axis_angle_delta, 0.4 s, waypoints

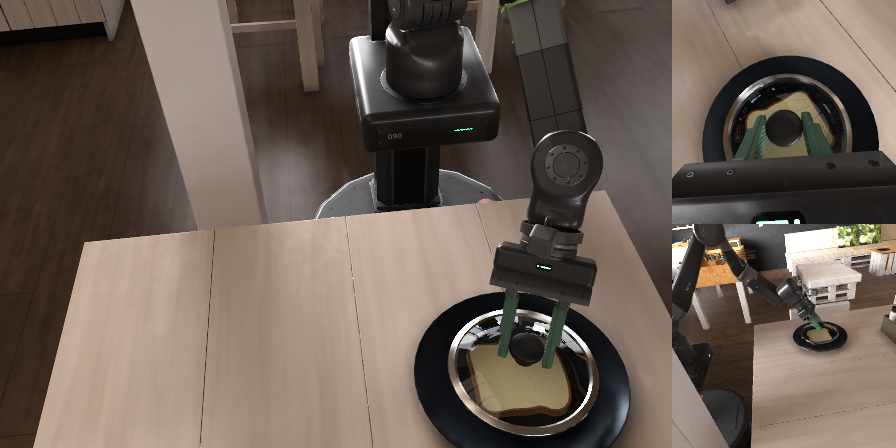R 737 10 820, 57 -25 -78, -41 -91 0, 40. Camera 1193 -203 1523, -70 1 -71, 7 100 -7

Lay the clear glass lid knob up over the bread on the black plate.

position: -0.1 -0.1 -0.3; gripper: 3.0
